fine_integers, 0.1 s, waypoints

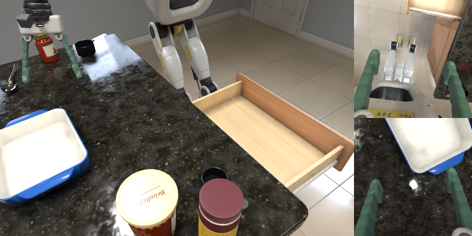R 403 -723 1086, 22 -19 -96, -26 -96 13, 124. L 349 -66 1336, 0 0 -100, 0 -100 0, 124. Camera 1117 -723 1451, -65 36 -67, 53 85 -5
40309,-72262,108650,29358,-3666,3637,12400,34854,-6575,133583,31410,-4,-4,12400

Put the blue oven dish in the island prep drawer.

40472,-72452,107913,29498,-3620,3370,12400,34886,-6597,133600,31414,0,5,12400
